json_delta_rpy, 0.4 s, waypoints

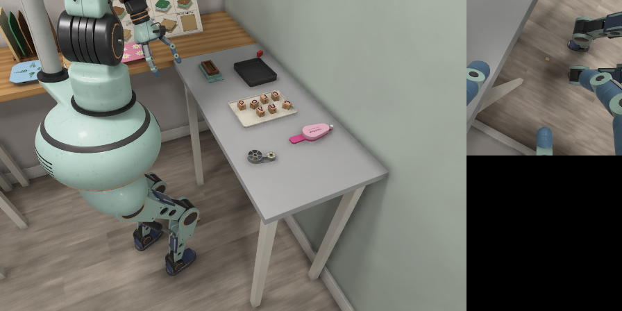R 222 136 894, 5 -35 -94, -92 34 -18, 90, tips 0 -66 151, 40 24 153, -40 24 153. Base. Camera -282 -739 1469, 48 49 -73, 71 -70 1

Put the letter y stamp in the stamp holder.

{"arm": {"rotation": {"roll": -0.1, "pitch": -0.1, "yaw": 0.0}, "grip": 0.46, "thumb": {"thumb_x": 0.0, "thumb_y": 8.2, "thumb_z": 0.0}, "index": {"index_x": -14.0, "index_y": -7.9, "index_z": -1.1}, "middle": {"middle_x": 14.0, "middle_y": -7.9, "middle_z": -1.1}}, "base": {"forward": -53.5, "left": 35.5, "turn_left": 1.4}}
